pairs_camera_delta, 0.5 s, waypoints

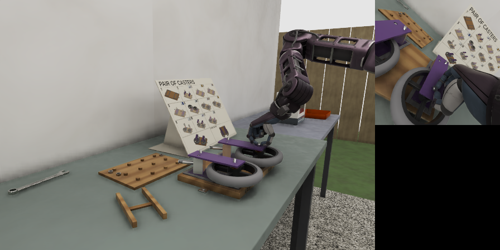R 225 66 816, -1 98 21, -76 -14 64, 2, tips 11 28 90, 15 47 92, 5 38 53, -9 36 47, -18 35 43. Base. Camera 307, 1 -98 -21

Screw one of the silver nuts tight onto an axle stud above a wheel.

position x=-3 y=+0 z=-2 rotation rx=+0.6 ry=-49.0 rz=-10.6 grip=+10 thumb thumb_x=+2 thumb_y=-5 thumb_z=+1 index index_x=-1 index_y=+9 index_z=-1 middle middle_x=+0 middle_y=-1 middle_z=+7 ring ring_x=+0 ring_y=-1 ring_z=+6 little little_x=+0 little_y=-2 little_z=+5 | base forward=+0 left=+0 turn_left=+0.0
